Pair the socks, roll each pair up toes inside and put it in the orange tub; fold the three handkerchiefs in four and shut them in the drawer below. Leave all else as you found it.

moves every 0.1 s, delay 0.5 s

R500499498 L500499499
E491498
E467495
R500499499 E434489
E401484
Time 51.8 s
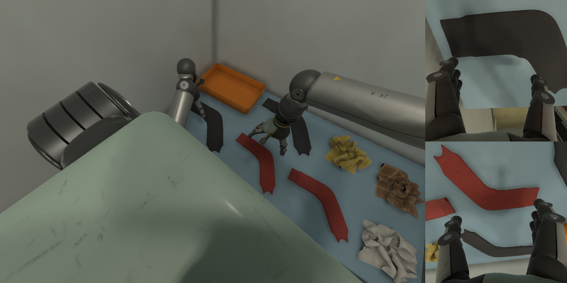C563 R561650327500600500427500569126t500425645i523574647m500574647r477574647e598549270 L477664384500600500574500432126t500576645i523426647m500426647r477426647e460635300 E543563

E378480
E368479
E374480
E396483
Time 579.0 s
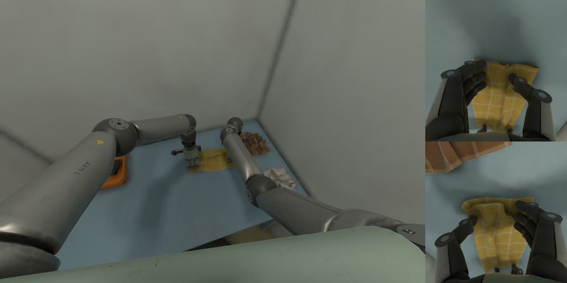C552 R528693378499600497518497402068t500456645i523542647m500542647r477542647e541622295 L474691365500600499482501598039t500531645i523475647m500474647r477475647e441578313 E493552

L500496501
R500498499
hold
hold
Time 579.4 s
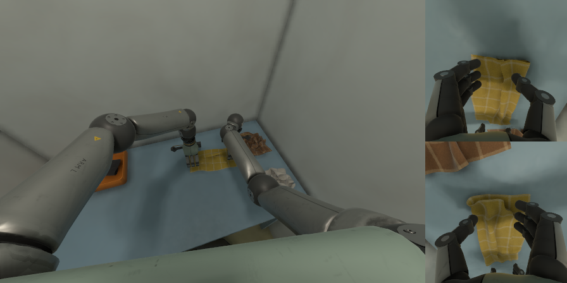C552 R528688379499600497518497402068t500457645i523542647m500542647r477542647e543621296 L474687368500600498482501598059t500539645i523463647m500463647r477463647e441575314 E493552

hold
hold
L500499499
hold
L500499499
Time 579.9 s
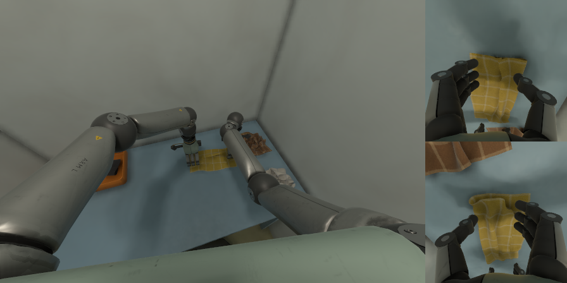C552 R528687379499600497518497402068t500457645i523542647m500542647r477542647e543621297 L474686369500600498482502598064t500542645i523460647m500460647r477460647e442574314 E493552

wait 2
R500499495i500499500m500499500r500499500 L499500500r500499500
R499500492500499500500t500504500i500496500m500496500r500496500 L498502501501499500500
R499503489t500503500i500499500m500499500r500499500 L498504502501498500500
R498504488500499500500t500507500i500497500m500497500r500497500 L497505503500497500500
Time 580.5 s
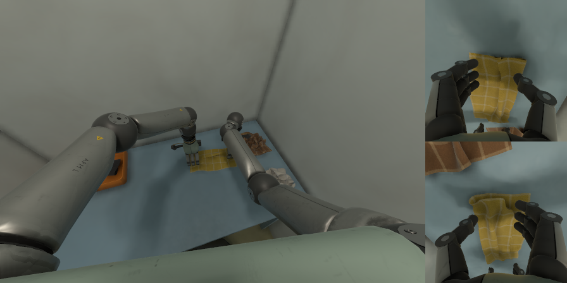C552 R528687379499600497518497402068t500457645i523542647m500542647r477542647e543621297 L474686369500600498482502598064t500542645i523460647m500460647r477460647e442574314 E493552

R498506488500498500500t500502500i500498500m500498500r500498500 L498507504500497500500
R499506490t500502500 L498508503500496500500
R500508492500498500500t500507499i500495500m500495500r500495500 L498508501501496499500
R499508495501498500500t500501500i500499500m500499500r500499500 L498508500
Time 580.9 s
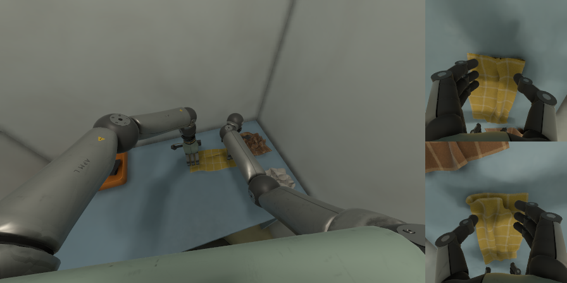C552 R527687378499600496518497402066t500457645i523541647m500541647r477541647e543622296 L474686370500600499482501598064t500542645i523460647m500460647r477460647e443575314 E493552

R499509496t500499500m500499500 L499508499500499500500
R500508498i500501500r500501500 L500507498
R500506499t500498500 L500504498
R500504499 L499503498
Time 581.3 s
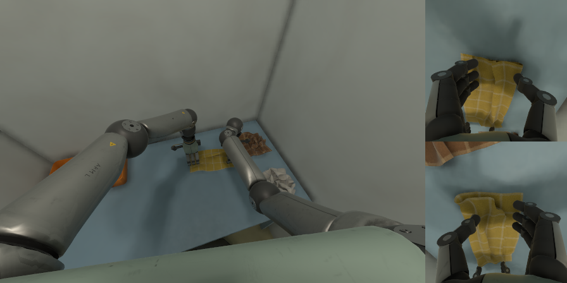C552 R527690373499600497521497402059t500461645i523538647m500538647r477538647e544625292 L473690372500600499476501597064t500542645i523460647m500460647r477460647e448579313 E493552

R500501499 L499501497
hold
hold
R500499499
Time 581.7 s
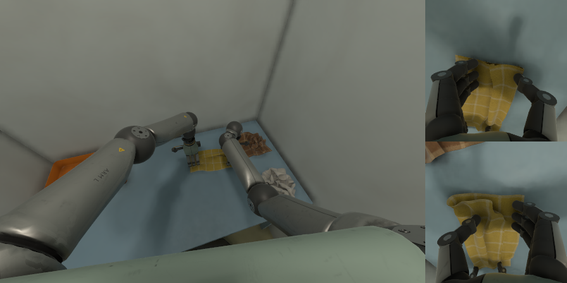C552 R527694372499600497522497403057t500462645i523537647m500537647r477537647e542626290 L473694373501600499475501597064t500542645i523460647m500460647r477460647e452583312 E493552

hold
hold
hold
L499498496
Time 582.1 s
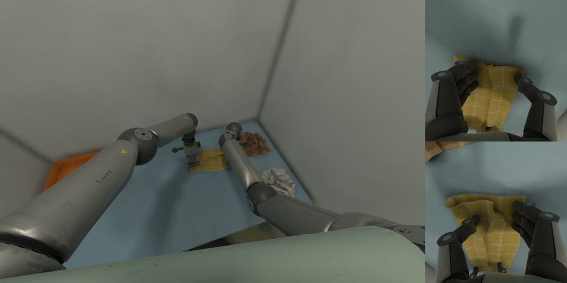C552 R527695372499600497522497403057t500462645i523537647m500537647r477537647e542625290 L473695373501600499475501597064t500542645i523460647m500460647r477460647e453584311 E493552

hold
hold
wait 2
R500500499
hold
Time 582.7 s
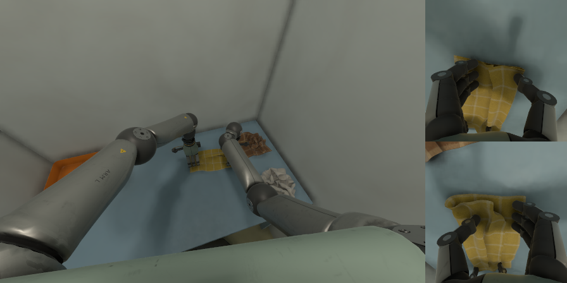C552 R526695372499600497522498403057t500462645i523537647m500537647r477537647e541625290 L472694373500600499475501597064t500542645i523460647m500460647r477460647e452584311 E493552

R500500499
hold
R500500498
R500501498
hold
R500501499t500497500i500503500m500503500r500503500
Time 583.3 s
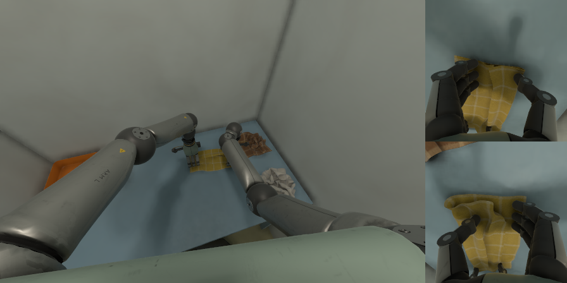C552 R526696372499600497522498403057t500462645i523537647m500537647r477537647e541625290 L473694373500600499475501597064t500542645i523460647m500460647r477460647e452584311 E493552

Rt500496500
R500500498i500503500
Rt500496500i500503500
R500500499t500495500i500505500m500503500r500502500
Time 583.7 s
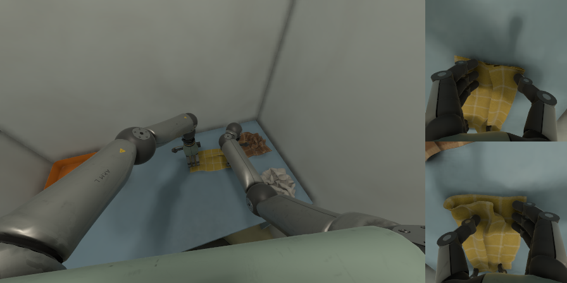C552 R527696372499600497522498403057t500462645i523537647m500537647r477537647e541625290 L473695373500600499475501597064t500542645i523460647m500460647r477460647e452584311 E493552

R500500501t500494500i500506500m500504500r500503500
R500500501t500494500
R500500502t500492500i500507500m500506500r500505500
R500500502m500504500r500503500
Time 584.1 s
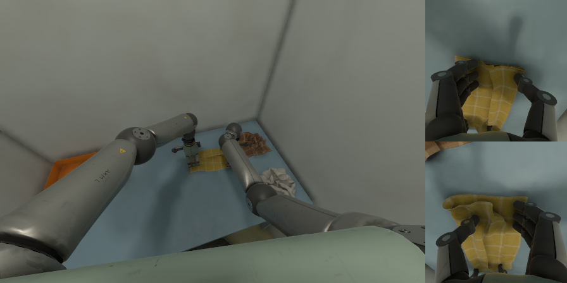C552 R526696373499600497522498403062t500460645i523539646m500539647r477539647e541625290 L473695373500600499475501597064t500542645i523460647m500460647r477460647e452584311 E493552

R499500502t500491500i500508500m500507500r500506500
R499500501t500494500i500506500r500503500
R499500502t500491500i500508500m500508500r500506500
R499500502t500495500i500505500r500503500
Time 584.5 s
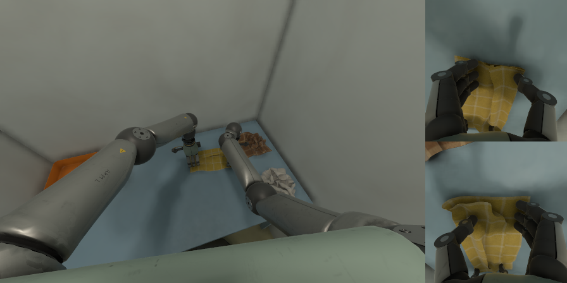C552 R526696373499600497522498403069t500455645i523543646m500542647r477542647e541625291 L473695373500600499475501597064t500542645i523460647m500460647r477460647e452584311 E493552

R500500501t500492500i500508500m500509499r500506500
R500500501t500496500i500505500m500506499r500503500
R499499501t500493500i500507500m500508499r500506500
R499500501t500493499i500506499m500502500
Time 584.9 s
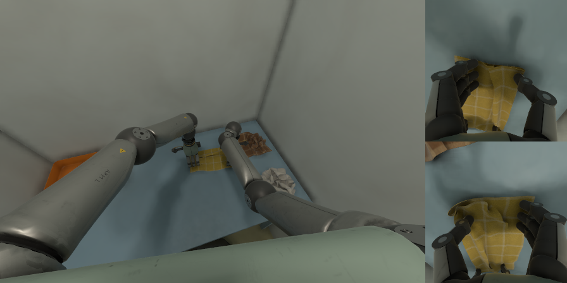C552 R526697375499600497522498403082t500448645i523550646m500548647r477547647e540624292 L473695373500600499475501597064t500542645i523460647m500460647r477460647e452584311 E493552

Ri500502500m500500501
Rt500496499i500499500
Ri500497501
Rt500499500i500496500m500498500
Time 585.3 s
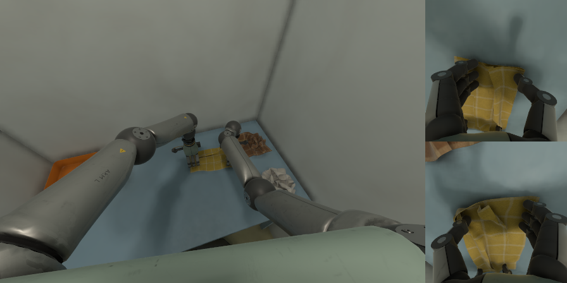C552 R526697376499600497522498403094t500443645i523555647m500555646r477551647e540623294 L473694373500600499475501597064t500542645i523460647m500460647r477460647e452584311 E493552

Rt500501500
Rt500505501i500498500r500499500
Rt500510502i500497501m500497501r500496501
Rt500514502i500496501m500496501r500494500
Rt500511501r500496500
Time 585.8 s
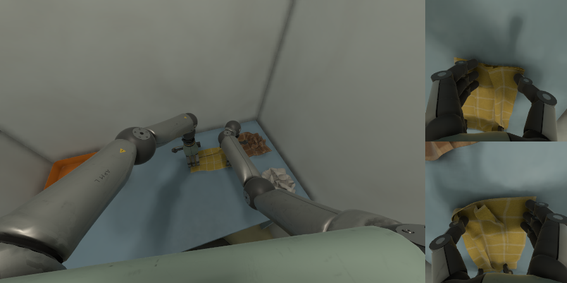C552 R526697376499600497522498402101t500439644i523559646m500557647r477555647e539622294 L473694373500600499475501597064t500542645i523460647m500460647r477460647e452584311 E493552

R501500498t500507500m500498500
Rt500503500i500499500
Rt500501500
R500499499500500500500t500499500
R501497497503500500500
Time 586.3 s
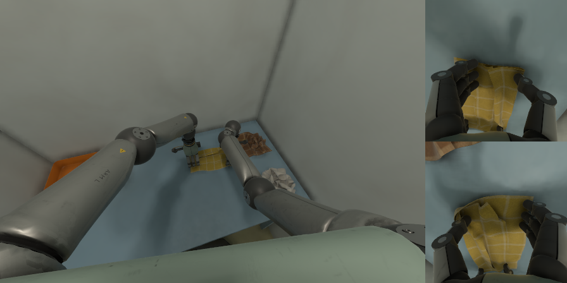C552 R526696377499600498522498402091t500445645i523555647m500554647r477551647e539622294 L473695373500600499475501597064t500542645i523460647m500460647r477460647e452584311 E493552

R501496496507501501500i500499500
R502495494509502502500t500502500i500498500m500498500r500498500
R503494492510502502500t500498500m500500499r500502500
R502496494508502501500r500502500
R501498497e501505492
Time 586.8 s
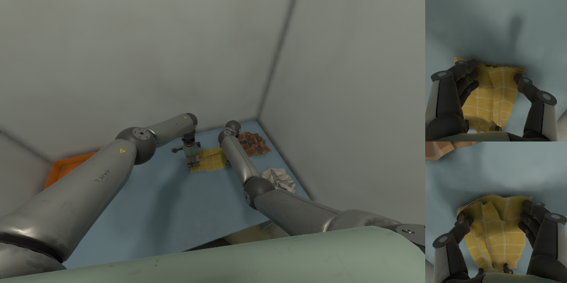C552 R526696377498600498522498402086t500448645i523553647m500552647r477551647e539622294 L473695373501600499475501597064t500542645i523460647m500460647r477460647e452584311 E493552

Re502501500
hold
hold
hold
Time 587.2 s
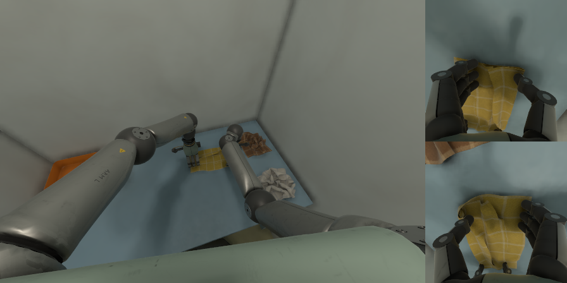C552 R526695375496599510520510403085t500448645i523552647m500551647r477550647e540628284 L473694373500600499475501597064t500542645i523460647m500460647r477460647e452584311 E493552

R501498496502501501500t500503500i500498500m500496501r500498500
R502498494504502501500t500505500i500496500m500494501r500496500
R502499493502502501500
R502500494499502500500i500496500m500496500r500496500
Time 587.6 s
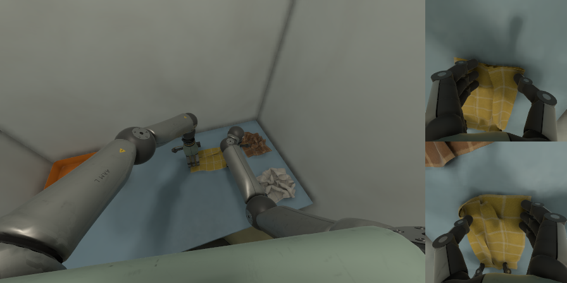C552 R527694375496599513519513403088t500446645i523552647m500552646r477552647e541630282 L472694373500600499475501597064t500542645i523460647m500460647r477460647e452583311 E493552

R502500497498502500500i500496500m500496500r500496500
R501500499497502500500i500496500m500496500r500496500
R500502500494501499500t500502500i500496500r500496500
R499503500491500498500t500503500
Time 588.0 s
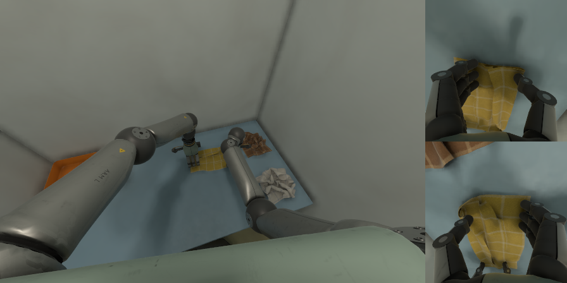C552 R527694373496599516517516403084t500448645i523550647m500549647r477551647e541631279 L473694373500600499475501597064t500542645i523460647m500460647r477460647e452583311 E493552

R499503501490500498500t500504500
R500502501490500499500t500500499
Rt500504500i500497500m500497500r500497500
Rt500501500i500499500m500500499r500499500
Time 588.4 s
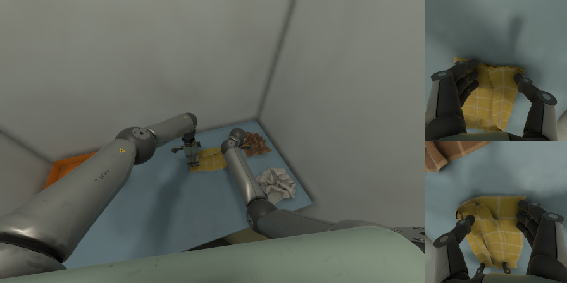C552 R528694372496599513514514402076t500451645i523546647m500545647r477546647e541631280 L472694373500600499475501597064t500542645i523460647m500460647r477460647e452584311 E493552

R500499497500500500500t500503500i500498500m500498500r500498500
R500499498t500507499i500496499m500496499r500496499
Rt500509499i500495499r500495499
Rt500507500m500496500
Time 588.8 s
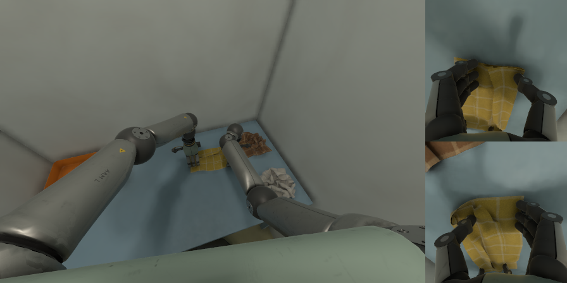C552 R527696373498600500514501401072t500453645i523543647m500543647r477544647e541626290 L473694373500600499475501597064t500542645i523460647m500460647r477460647e452584311 E493552

Rt500503500i500496500m500497500r500497500
Rt500502500m500496500r500497500
R500500498t500501500i500497500
Rr500498500
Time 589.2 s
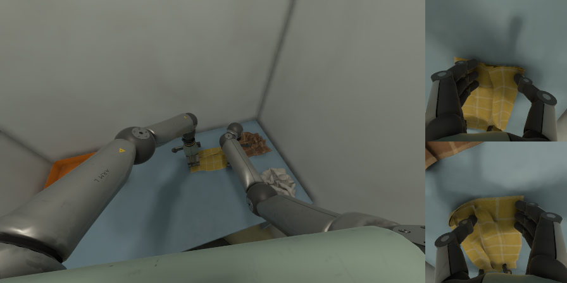C552 R528696373498600497514498401067t500456645i523541647m500541647r477541647e541625290 L473694373500600499475501597064t500542645i523460647m500460647r477460647e452583311 E493552

hold
Rt500498500i500502500m500502500r500501500
R500499499t500494501i500507501m500507501r500506501
Rt500491500i500510500m500510500r500509500
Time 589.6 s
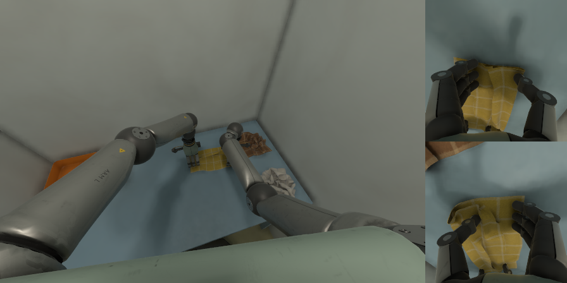C552 R527696373498600497514498401057t500462645i523536646m500537646r477537646e541625290 L473694373500600499475501597064t500542645i523460647m500460647r477460647e452583311 E493552

R501498499t500491500i500509500r500509500
Rt500492500i500507500m500505500
R500499499t500496500i500503500r500503500
Rt500499500
Rt500499500i500501500m500502500r500502500
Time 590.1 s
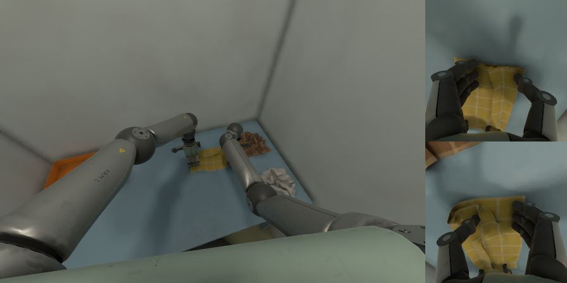C552 R527696373498600497514498401058t500461645i523537646m500537646r477537646e541625290 L473694373500600499475501597064t500542645i523460647m500460647r477460647e452583311 E493552

R500499500t500498500i500502500m500503500r500502500
R500500501m500502500
R500500501t500496500i500504500m500504500r500504500
R500501501t500497500i500501500m500501500r500501500
R499500502t500494500i500505500m500504500r500504500
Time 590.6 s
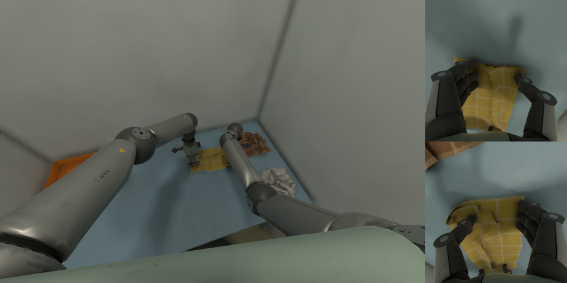C552 R528696373498600497514498401075t500453645i523545646m500545647r477545646e541625290 L473694373500600499475501597064t500542645i523460647m500460647r477460647e452583311 E493552

R499500502t500496500i500502500m500501500r500501500
R500500502t500493500i500505500m500504500r500504500
R500500501t500496500i500502500m500501500r500501500
R500500501t500492499i500506500m500504500r500504500
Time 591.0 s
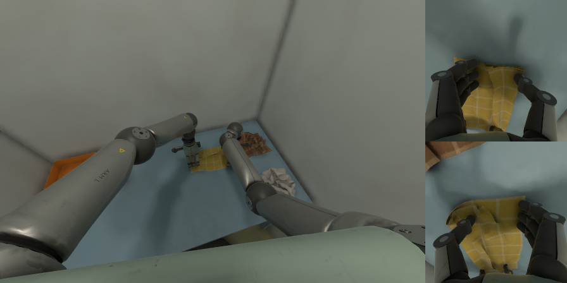C552 R528696374498600497514498401079t500451645i523548646m500548647r477548646e541625291 L473694373500600499475501597064t500542645i523460647m500460647r477460647e452583311 E493552

R500500501t500496499i500503500m500501500r500501500
R499500501t500493499i500506500m500504500r500504500
R499500501t500496500i500503500m500502500r500501500
R500500501t500493500i500506500m500505500r500504500
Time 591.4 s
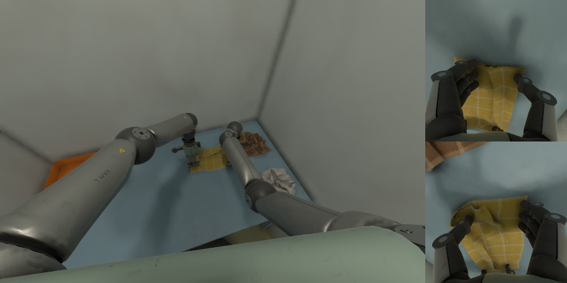C552 R527696375498600498514498401085t500447645i523551646m500550647r477551647e540624292 L473694373500600499475501597064t500542645i523460647m500460647r477460647e452584311 E493552

R500500501t500497500i500503500m500503500r500501500
R500500502t500494499i500506500m500506499r500505500
Rt500491498i500509499m500509499r500507500
R500499500t500487498i500511499r500509500
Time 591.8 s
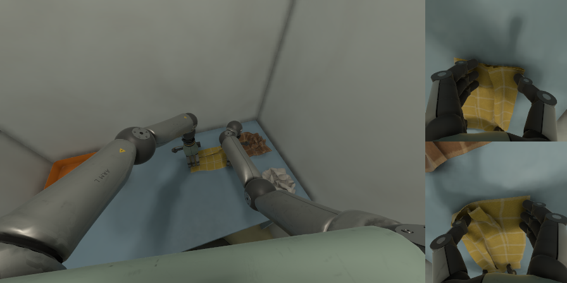C552 R527696376498600497514497401093t500442644i523555647m500553647r477553647e540623293 L473694373500600499475501597064t500542645i523460647m500460647r477460647e452584311 E493552

Rt500488498i500510499m500505500r500506500
R500500499t500493499i500503500m500501500
Rt500502502i500497501
Rt500506502i500495501
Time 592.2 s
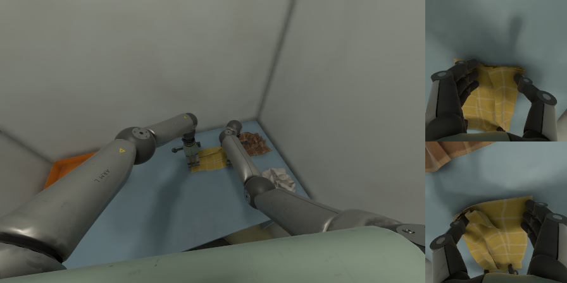C552 R527697377498600497514498401102t500439644i523559647m500558647r477556647e539622295 L473694373500600499475501597064t500542645i523460647m500460647r477460647e452583311 E493552

R500500499t500507503
Rt500507502
Rt500506502
R500501497t500506502
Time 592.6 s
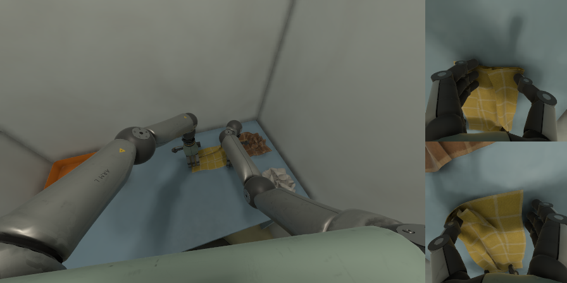C552 R527697377498600497514498401119t500428643i523569646m500565646r477563647e539622295 L473694373500600499475501597064t500542645i523460647m500460647r477460647e452583311 E493552

Rt500506501
Rt500504501i500499500m500497501r500499500 Lt500498500i500502500m500502500r500502500
Rt500506500i500495500m500496500r500496500 L500498497t500495500i500505500m500505500r500505500
R501500498t500503501i500498500m500497501r500499500 L501497496t500491500i500509500m500509500r500509500
R501499498t500508502i500496501m500496501r500497501 L501496494t500489500i500511500m500511500r500511500
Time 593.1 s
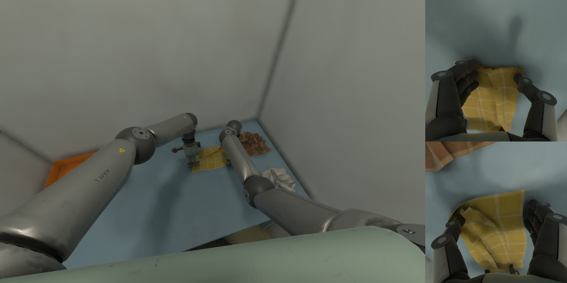C552 R527697378498600498514498401114t500432645i523565647m500564646r477564647e539622295 L473694373500600499475501597064t500542645i523460647m500460647r477460647e452583311 E493552

R500498499t500513502i500494501m500493501r500494501 L501496493t500497500i500501500m500501500r500501500
R500498500t500514502 L502496493t500493499i500503499m500503499r500503499
R500497500i500495501 L502496492501501500500t500498500i500503500m500502500r500503500
R501497499498500499500t500508500i500496500m500496500r500496500 L503497492t500499500i500501500m500501500r500501500
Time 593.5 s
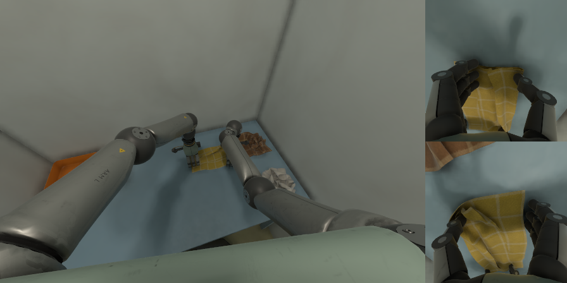C552 R527697378498600498514499401110t500434645i523564647m500562647r477562647e539622294 L473694373501600499475501597061t500541645i523461647m500461647r477461647e452583311 E493552

R501497500t500503500i500498500m500498500r500498500 L503497492t500495500i500503500m500503500r500503500
R500498501t500500499 L503498492t500499500i500501500m500501500r500501500
R500497501t500500499i500499500m500498500r500498500 L503498493t500498500
R500497501t500506499i500496500m500495500r500495500 L503498493t500495499i500504500m500503500r500504500
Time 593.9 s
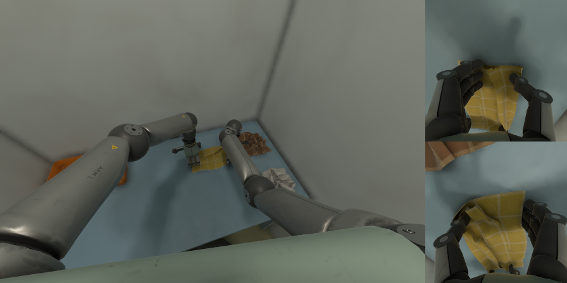C552 R527696378498600498514498401095t500443646i523558647m500556647r477557648e539621295 L474693371500600499475501597047t500533645i523468647m500468647r477468647e448581312 E493552

R500498501t500508500i500494500m500494500r500494500 L503498492501501500500t500497500i500503500r500503500
R500498502t500508500i500494500m500494500r500494500 L504499491t500494500i500506500m500506500r500506500
Rt500496499i500502499m500501499r500501499 L503499493t500493501i500508500m500508500r500508500
R500498500t500495499i500500499m500502499r500500499 L501499496t500496500i500505500m500510500
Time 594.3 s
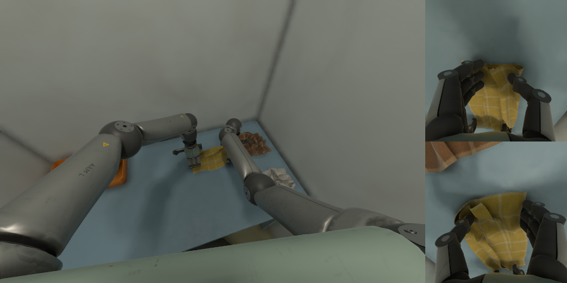C552 R527695378499600496514496401087t500449647i523554648m500553647r477554648e539620297 L475693368500600500475500597041t500530645i523471647m500471646r477471647e443580313 E493552

Rt500497499m500499499r500500499 Lt500496500i500505500m500505500r500505500
Rt500497499m500501500r500500499 Lt500495500i500505500m500505500r500505500
R500499498 Lt500496499i500502499m500500499r500502499
Lt500500501i500501500m500500501r500501500
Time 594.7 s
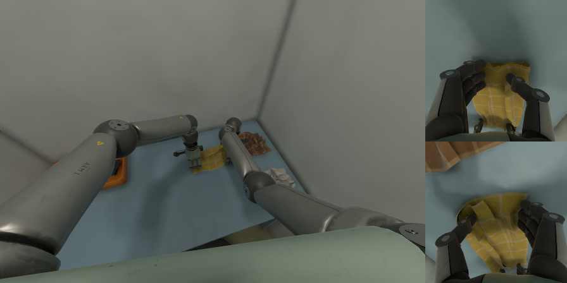C552 R527695379499600496514496401076t500454646i523550648m500548647r477549648e539619298 L477692365500600501476499597035t500526644i523474647m500474646r477474647e441579313 E493552

Rt500499500 Lt500498500i500502500m500501500r500502500
Rt500498500i500501500m500501500r500501501 Lt500499500i500501500m500501500r500501500
R501496498 L500498499t500499500i500499500m500500499r500499500
R501494497t500499500 L500496498t500502500i500498500m500498500r500498500
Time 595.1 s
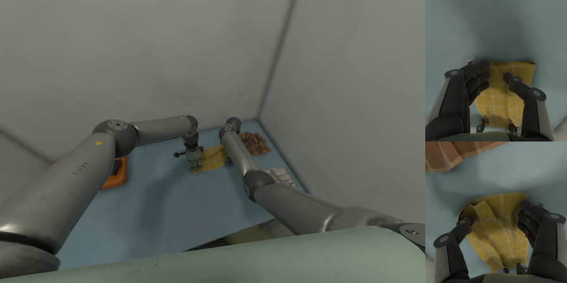C552 R527695380499600496514496401080t500451645i523550647m500548646r477549647e539619298 L477692364500600501476499597022t500521645i523481647m500482646r477481647e440579313 E493552

R501493497501500500500 L500495497501500501500i500497500r500497500
R501493497501500501500 L501496496t500501500i500500501m500500501r500500501
R501495500 L502497494501501500500t500499500i500501500m500501500r500501500
R501497504 L503498492501501500500
R501498507501501500500 L504500491
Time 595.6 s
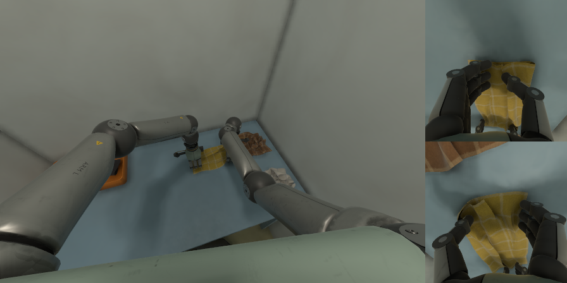C552 R527694379499600496514496401084t500448645i523550647m500550647r477551647e539619298 L477692364500600501476500597018t500519645i523483646m500483646r477483646e440579313 E493552

R501499508 L504501490
R500499506 L503501492
R500501502 L502502495
R500504500 L501504497
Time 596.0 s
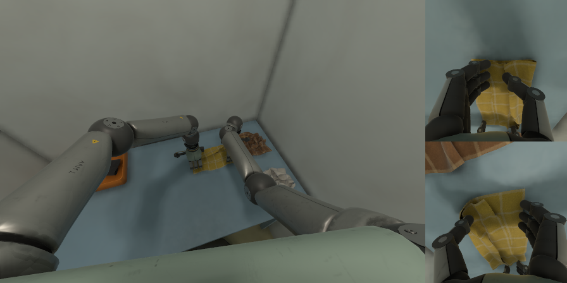C552 R527692379498600497514497401084t500448645i523550647m500550647r477551647e540620297 L478691363500600502477498597021t500520645i523481647m500482647r477482647e439578314 E493552

R500505499 L500505498
R500504499 L500504499
R500504499 L500503499
hold
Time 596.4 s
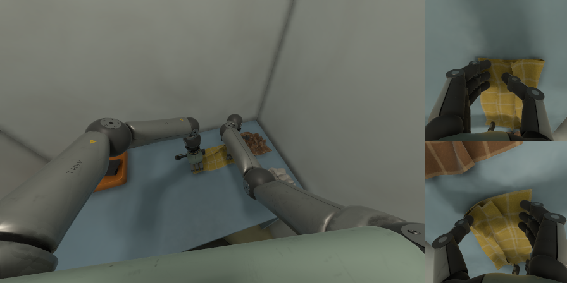C552 R527692383498600498514498401084t500448645i523550647m500550647r477551647e539617300 L479691360500600502477498597019t500519645i523482646m500482646r477482647e437578313 E493552

hold
R501499498
hold
hold
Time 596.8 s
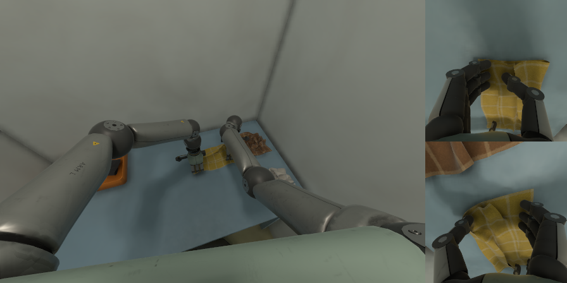C552 R527695383498600498514498401084t500448645i523550647m500550647r477551647e538616300 L480694360500600502477498597019t500519645i523482646m500482646r477482647e438579313 E493552

hold
L500499499
L500499500
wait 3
R500500498 L500501499499501501500
R500502498501499500500 L501504499496501504500
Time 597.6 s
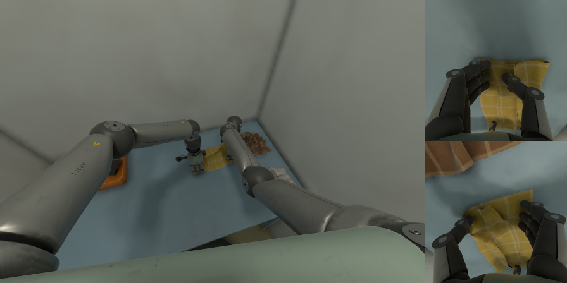C552 R527695383498600498514498401084t500448645i523550647m500550647r477551647e538616301 L480694360500600502477498597019t500519645i523482646m500482646r477482647e438580313 E493552

R500503499 L502504498495500504500
R501502499 L502502498
hold
hold
R500501499t500498500i500501500m500502500r500501500 L499501498t500504500i500497500m500497500r500496500
